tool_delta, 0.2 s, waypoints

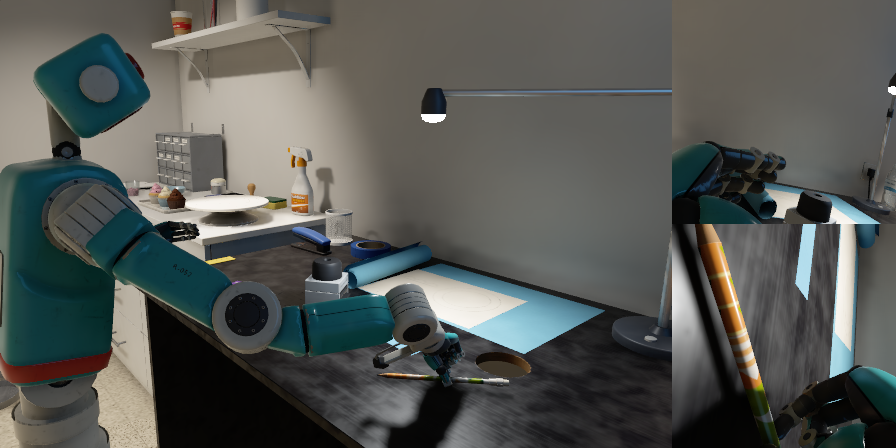R 167 385 682, 46 88 -9, 21 0 98, 1, tips 11 20 72, 12 34 72, 4 29 44, -6 27 40, -14 26 36. L -310 246 984, 81 12 -58, -57 40 -71, 63, tips 10 8 81, 14 -69 82, 3 -70 83, -8 -70 80, -19 -69 68. Camera 393, 0 22 98, 100 0 0

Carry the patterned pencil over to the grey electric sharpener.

R490503474496495499499t501503499i500497499m500500501r500500500l500501500 L500500500500500500500
